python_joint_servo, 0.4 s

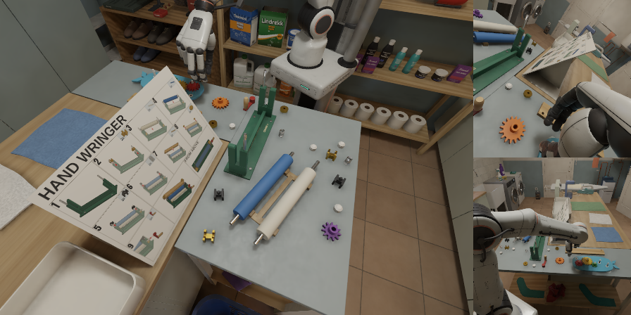R joints 25 4 117 30 49 -91, 567 -113 117, 0 -1 -100, 91 42 0, 28, tips 21 42 176, 33 91 178, 8 91 178, -14 57 93, -30 55 84. Torso joints 465. Base. Camera 984 503 593, -40 -43 -81, -73 68 0
arm.servo_j([0.440, 0.067, 2.041, 0.528, 0.847, -1.590])
arm.gripper.move(0.028)
arm.move_thumb(0.021, 0.042, 0.176)
arm.move_index(0.033, 0.091, 0.178)
arm.move_middle(0.008, 0.091, 0.178)
arm.move_ring(-0.014, 0.057, 0.093)
arm.move_little(-0.030, 0.055, 0.084)
torso.move(0.465)
base.move(0.000, 0.000, 0.000)

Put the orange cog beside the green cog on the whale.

arm.servo_j([0.355, 0.050, 2.166, 0.664, 0.730, -1.634])
arm.move_thumb(0.021, 0.041, 0.176)
arm.move_middle(0.008, 0.092, 0.178)
